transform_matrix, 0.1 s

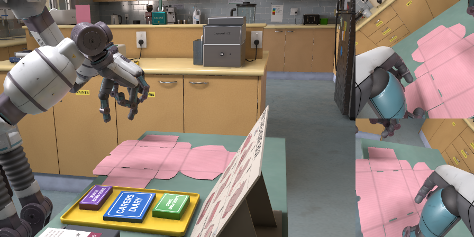R 483 -151 955, -9 -7 -99, 74 66 -11, 36, tips 22 19 153, 22 97 152, 8 54 83. L 455 98 948, 0 1 -100, -100 5 0, 39, tips 22 -18 143, 22 -98 145, 8 -55 93. Base. Camera 820 -1329 1269, -13 96 -26, 99 13 -2
right matrix: -0.664 0.742 -0.086 0.483 0.747 0.661 -0.069 -0.151 0.005 -0.111 -0.994 0.955; gripper: 0.036; thumb: 0.022 0.019 0.153; index: 0.022 0.097 0.152; middle: 0.008 0.054 0.083
left matrix: -0.049 -0.999 0.000 0.455 -0.999 0.049 0.012 0.098 -0.012 0.000 -1.000 0.948; gripper: 0.039; thumb: 0.022 -0.018 0.143; index: 0.022 -0.098 0.145; middle: 0.008 -0.055 0.093
base: 0.000 0.000 0.000

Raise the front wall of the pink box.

right matrix: -0.779 0.624 -0.061 0.503 0.627 0.777 -0.058 -0.127 0.011 -0.084 -0.996 0.933; gripper: 0.066; thumb: 0.021 -0.003 0.154; index: 0.021 0.118 0.155; middle: 0.008 0.054 0.091
left matrix: -0.021 -0.985 0.169 0.444 -1.000 0.023 0.008 0.087 -0.011 -0.168 -0.986 0.927; gripper: 0.038
